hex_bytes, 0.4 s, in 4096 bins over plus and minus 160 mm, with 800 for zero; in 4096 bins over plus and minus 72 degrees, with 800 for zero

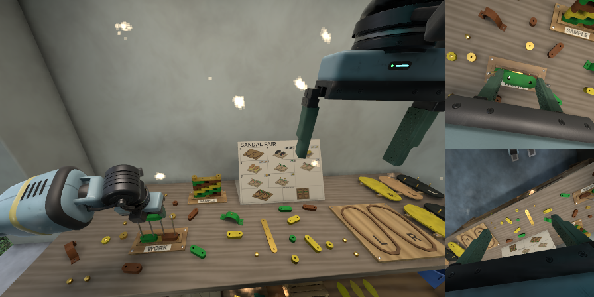R 178 96 191, 0 100 0, -99 0 16, 110. L -231 407 349, -3 91 40, 100 0 8, 58. Base. Camera 547, 0 43 90, 100 0 0

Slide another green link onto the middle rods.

8008008008008008000007E38008478008008008E6800800800
